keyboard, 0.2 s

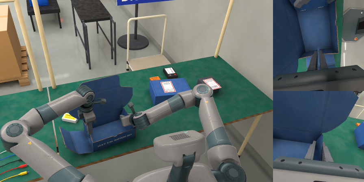R -30 1025 1000, -35 61 71, 90 0 44, 25. L -210 993 852, 0 100 1, 44 1 -90, 8. Base. Camera 1077, 3 64 77, 100 -4 0

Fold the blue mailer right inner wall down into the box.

R> d1 f2 w1 x6 L> z4
